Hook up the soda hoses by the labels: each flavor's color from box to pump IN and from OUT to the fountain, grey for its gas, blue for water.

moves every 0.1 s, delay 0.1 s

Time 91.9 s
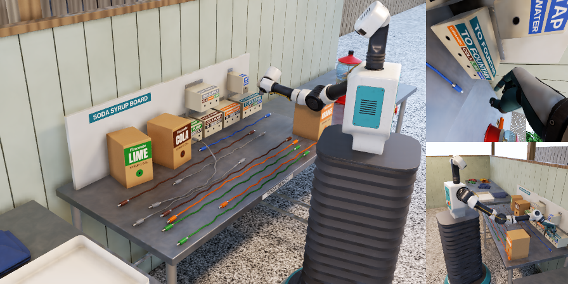C525 R577718869545574549428498569008t515530624i515564626m506544574r490540566l479539560e622687767

R500517498e500523502
R500516498e500523502
R501516498e500523503
R501513499e501522503
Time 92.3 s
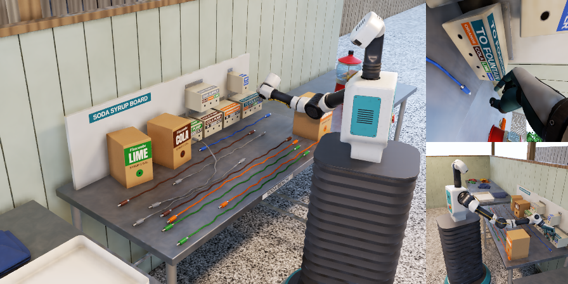C525 R576728869545574549428498569008t515530624i515564626m506544574r490540566l479539560e623700768

R501507499e501518504
hold
hold
hold
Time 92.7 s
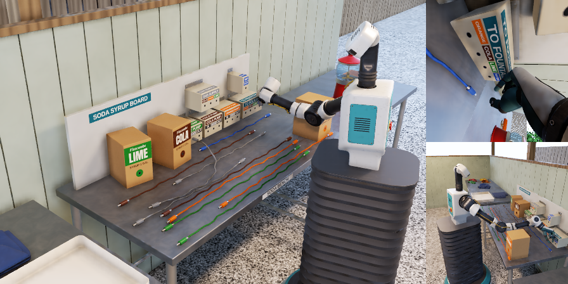C525 R577731869545574549428498569008t515530624i515564626m506544574r490540566l479539560e623706769

R501499498
hold
R500502498
R500511498
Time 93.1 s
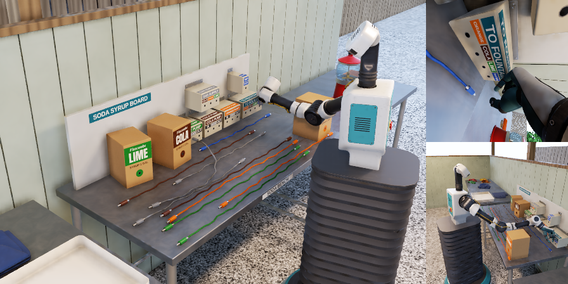C525 R577731869545574549428498569008t515530624i515564626m506544574r490540566l479539560e623705768

R500518498
R500518498
R500515499
R500511499
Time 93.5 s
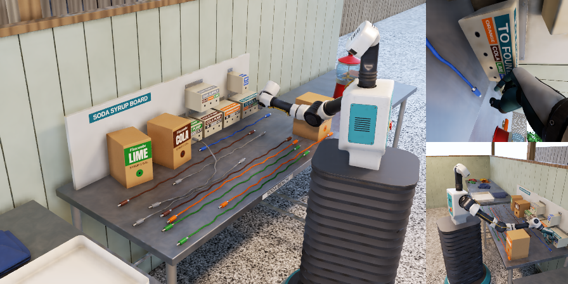C525 R576737869545574549428498569008t515530624i515564626m506544574r490540566l479539560e623706767

R500507498
hold
R501500498
hold
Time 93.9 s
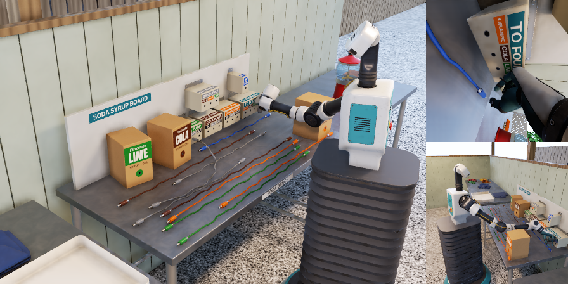C525 R576741869545574549428498569008t515530624i515564626m506544574r490540566l479539560e622706767

hold
R502507498
R502515498500499500500
R501516498
R501513499
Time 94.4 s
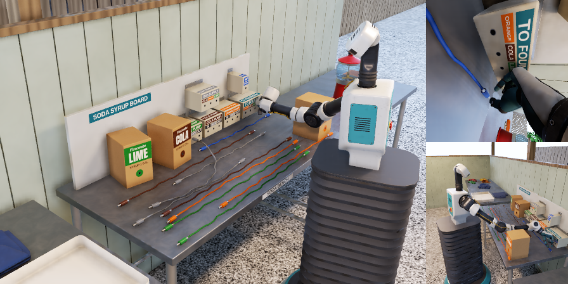C525 R576746869545574550427498569008t515530624i515564626m506544574r490540566l479539560e622707766

R501509499
R501506498
R501504498
R501503498
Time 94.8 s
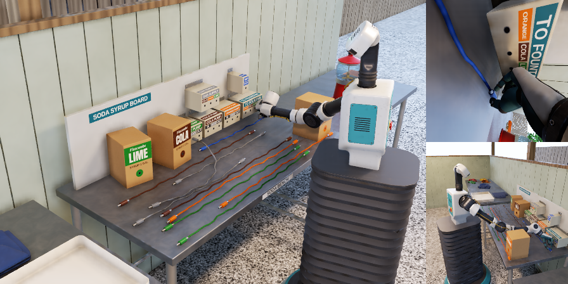C525 R576750869545574550427498569008t515530624i515564626m506544574r490540566l479539560e621707766

R501502499
R501502499
hold
R501501498
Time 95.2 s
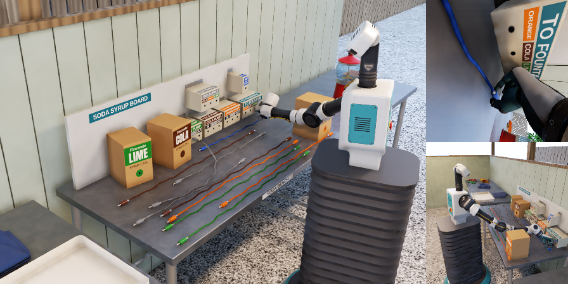C525 R576751869545574550427498568008t514530624i515563626m506544574r490540566l479539560e621706766

Rt502500501
hold
Rt502504500i501495500
Rt502506500
Ri501494500
Rt501505500i501492499
